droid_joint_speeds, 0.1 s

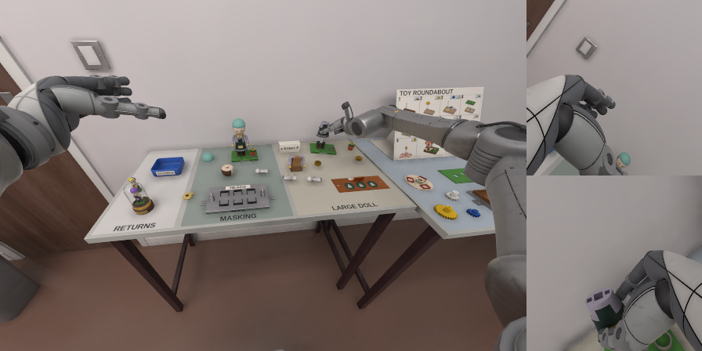R joints 76 66 -81 59 -98 21 -91, 882 -394 105, 59 56 -58, 67 -74 -3, 20, tips 14 24 134, 16 72 135, 7 49 67, -11 47 60. L joints -11 133 52 144 -134 58 5, 485 156 377, 68 -71 -17, -73 -67 -12, 104, tips 9 10 133, 25 -112 135, 7 -113 135, -11 -113 131. Torso joints 554. Base. Camera 140 -12 464, 77 -10 -62, -13 -99 0

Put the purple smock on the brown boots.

[-0.09, -0.06, -0.02, -0.04, -0.08, -0.10, 0.07, 0.95, 0.000, 0.000, 0.000, 0.000, 0.000, 0.000, 0.000, 0.000, 0.000, 0.000, 0.000, 0.000, 0.00, 0.00, 0.00, 0.00, 0.00, 0.00, 0.00, 0.00, 0.000, 0.000, 0.000, 0.000, 0.000, 0.000, 0.000, 0.000, 0.000, 0.000, 0.000, 0.000, 0.000, 0.000, 0.000, 0.00]
